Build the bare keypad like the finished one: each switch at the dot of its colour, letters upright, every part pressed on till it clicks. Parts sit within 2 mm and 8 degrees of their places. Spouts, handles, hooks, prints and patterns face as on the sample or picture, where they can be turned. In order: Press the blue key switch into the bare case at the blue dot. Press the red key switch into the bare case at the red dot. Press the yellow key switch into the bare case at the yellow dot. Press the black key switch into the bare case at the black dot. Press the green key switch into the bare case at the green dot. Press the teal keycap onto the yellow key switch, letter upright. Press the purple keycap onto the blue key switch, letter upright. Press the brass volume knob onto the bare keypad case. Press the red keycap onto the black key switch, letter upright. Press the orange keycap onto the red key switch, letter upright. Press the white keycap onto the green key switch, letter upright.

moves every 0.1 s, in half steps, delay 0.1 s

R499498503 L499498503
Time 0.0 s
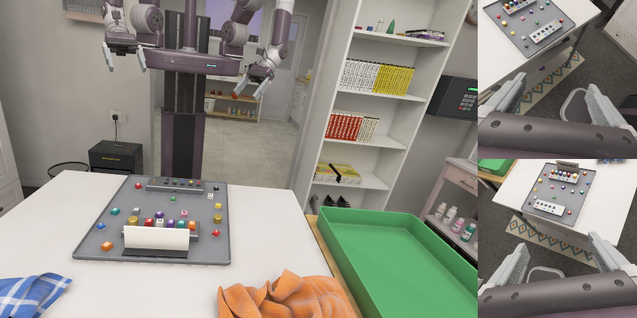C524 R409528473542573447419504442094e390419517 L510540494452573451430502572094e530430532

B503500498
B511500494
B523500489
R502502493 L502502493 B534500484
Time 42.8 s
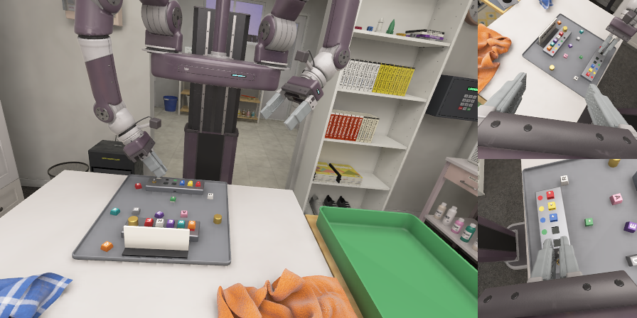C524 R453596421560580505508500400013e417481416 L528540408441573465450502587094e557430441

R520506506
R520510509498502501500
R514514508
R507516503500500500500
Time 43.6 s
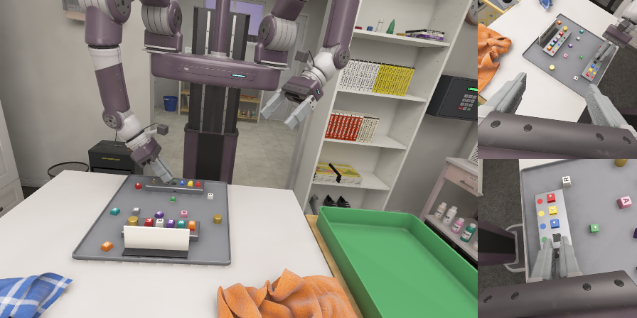C524 R458601422560580505508500400013e422485416 L528540408441573465450502587094e557430441

R499508503
R498508501
R498508501
R498512501
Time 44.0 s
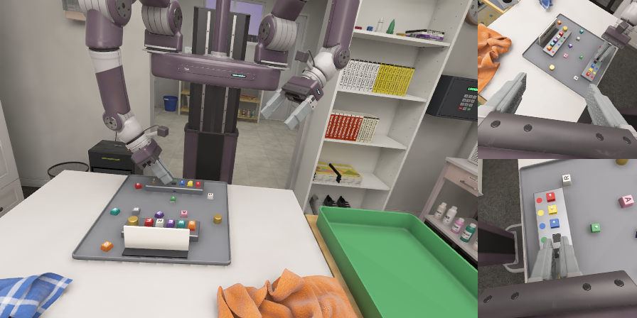C524 R458602422560580505508500400013e422487416 L528540408441573465450502587094e557430440

hold
hold
hold
R498506501
R498500501499500503516
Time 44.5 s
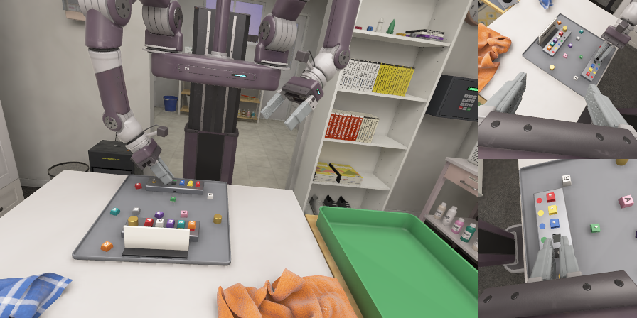C524 R458602422560580505508500400013e421487416 L529540408441573465450502587094e557431440

hold
hold
hold
R501494502
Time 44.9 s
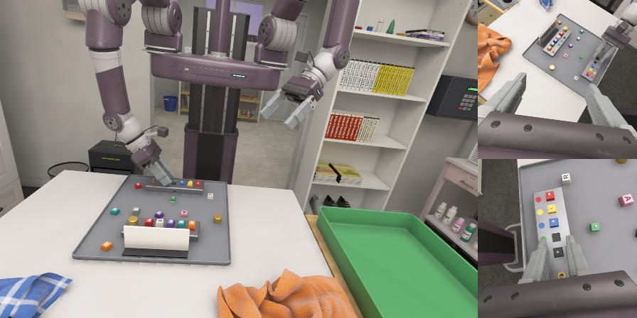C524 R458602422559580504508500400029e422487416 L528540408441573465450502587094e557430441

R501486502
R502478496
R511478479500502500500
R522482459499504498500
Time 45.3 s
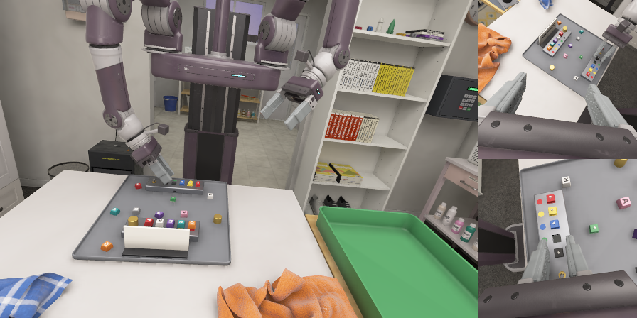C524 R458600422559581504508500400029e422484416 L528540408441573465450502587094e557430441

R528492446501506497500
R529502440502508499500
R524510448500506500500
R519512462
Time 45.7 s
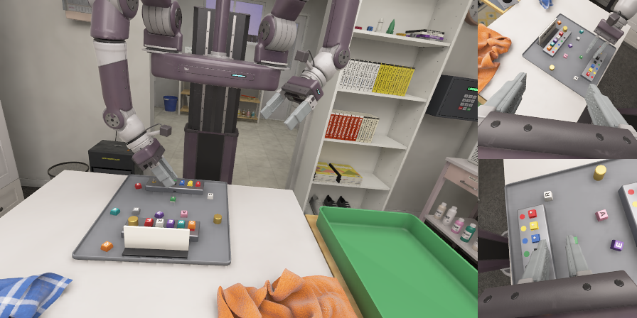C524 R464598411560580502503500400029e428483413 L528540408441573465450502587094e557430441

R511508477497502499500
R505506490
R501502497500502500500
hold
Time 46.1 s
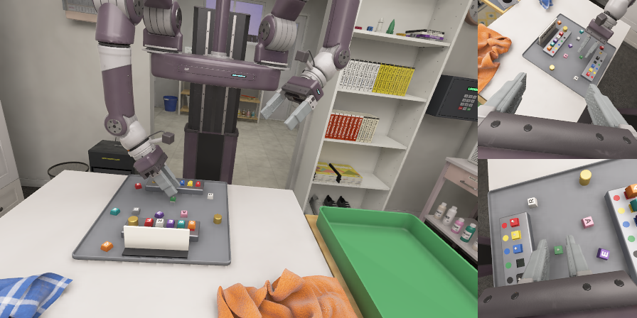C524 R467600405560580501502500400029e431485411 L528540408441573465450502587094e557430441

hold
R499500503
hold
hold
R502506503
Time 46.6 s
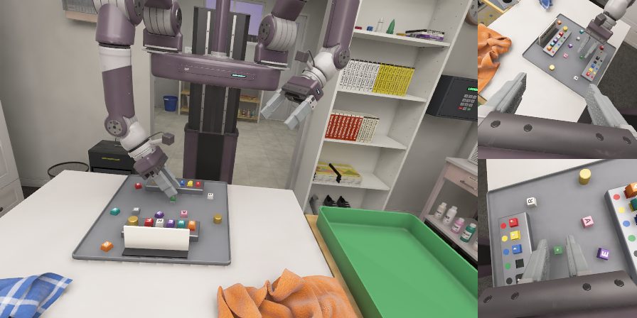C524 R467600405560580501501500400029e431485411 L528540408441573465450502587094e557430441

R506512506
R508518505
R505518504
R502514503
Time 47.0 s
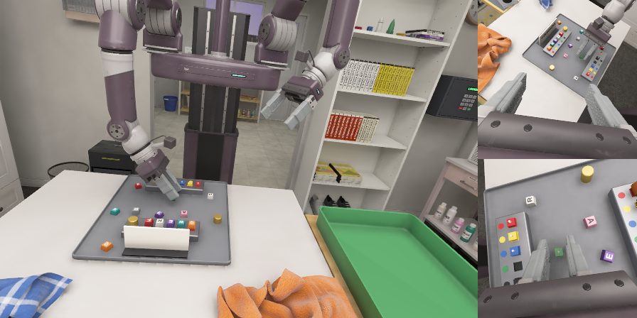C524 R468603406560580501501500400029e432488411 L528540408441573465450502587094e557430441

R501510502
hold
hold
R498498501500498500471
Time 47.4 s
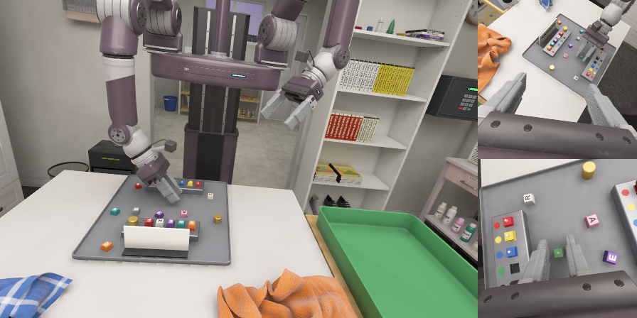C524 R468605406560580501501500400029e433490411 L528540408441573465450502587094e557430441

hold
hold
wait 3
R499486506
R496474509
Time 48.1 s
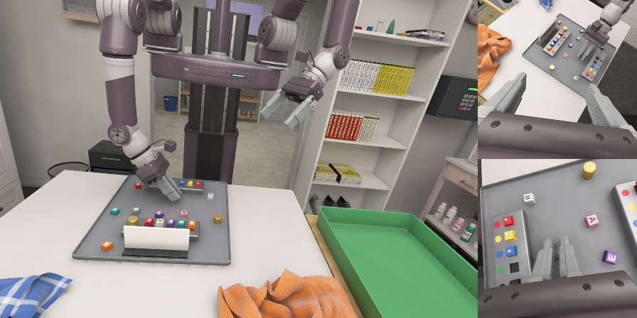C524 R468605406560580501502500400013e433490411 L528540408441573465450502587094e557430441

R489462523
R479458539500496500500
R471462556499494498500
R466472563500494500500
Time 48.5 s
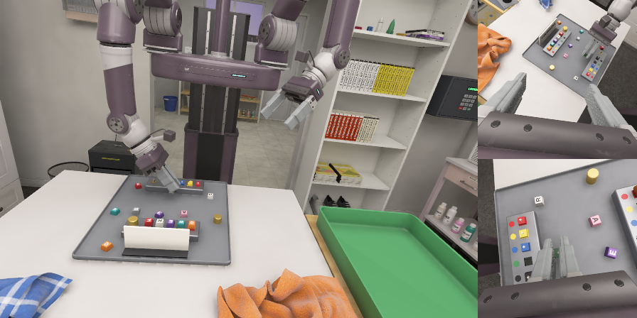C524 R466598410559580501503500400013e430483413 L528540408441573465450502587094e557430441

R471488556500494500500
R478502541
R489506523
R496506509
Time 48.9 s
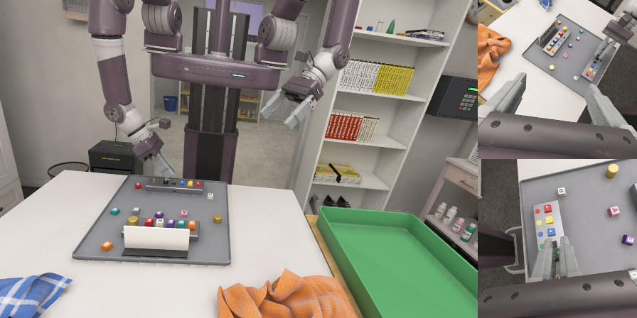C524 R460596421560580503506499400013e423480416 L528540408441573465450502587094e557430441

hold
hold
hold
R508500505500498500500
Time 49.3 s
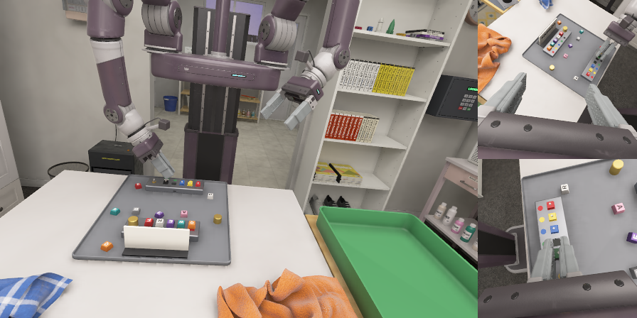C524 R459596422560580504507500400013e423481416 L528540408441573465450502587094e557430440

R518502506
R522506505
R520510506
R513512506
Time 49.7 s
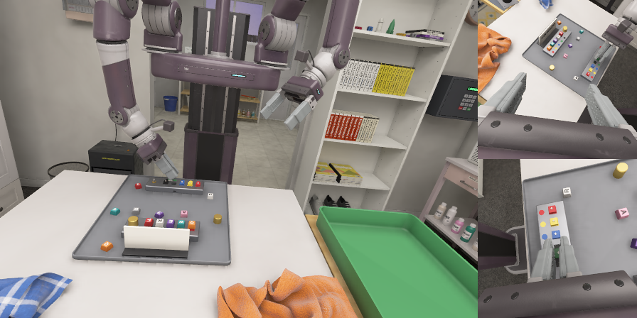C524 R463598422559580504508500400013e426482416 L528540408441573465450502587094e557430441

R508514505
R502512503
R499508503
R498506501
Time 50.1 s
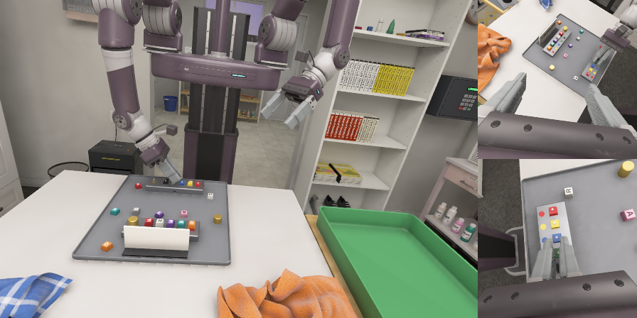C524 R464601423560580504508500400013e428485416 L528540408441573465450502587094e557430441

R500506500
R498508501
R499508503
R498510501
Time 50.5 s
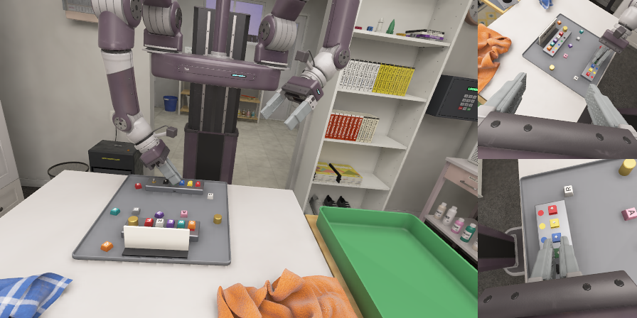C524 R464602423560580504507500400013e428487416 L528540408441573465450502587094e557430440

R498512501
hold
hold
hold
R499506503
